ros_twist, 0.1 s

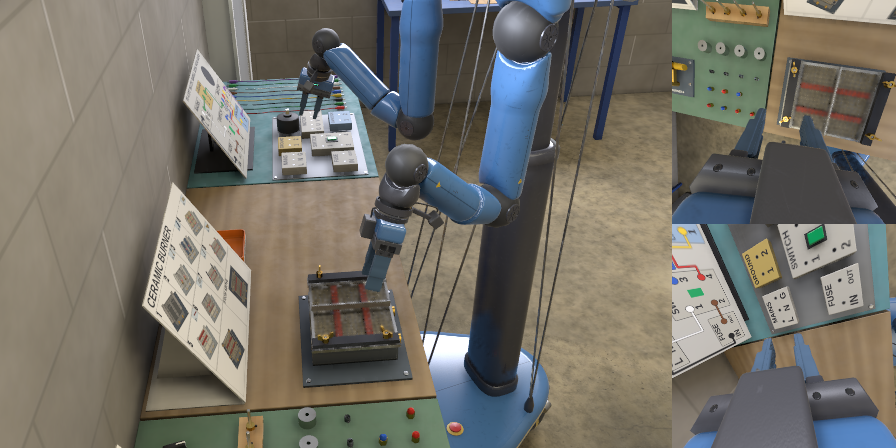R 271 -487 1024, 18 -24 -95, -87 41 -27, 29. L 423 318 1052, 33 10 -94, -29 -94 -20, 50. Base. Camera 826 1231 1841, -29 -78 -56, -93 36 -2

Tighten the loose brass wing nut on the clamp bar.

right_twist: {linear: {x: 0.000, y: 0.000, z: 0.000}, angular: {x: 0.00, y: 0.00, z: 0.00}}
right_gripper: {position: 0.029}
left_twist: {linear: {x: -0.038, y: 0.009, z: 0.034}, angular: {x: 0.03, y: -0.12, z: -0.08}}
left_gripper: {position: 0.050}
cmd_vel: {linear: {x: 0.000, y: 0.000}, angular: {z: 0.00}}
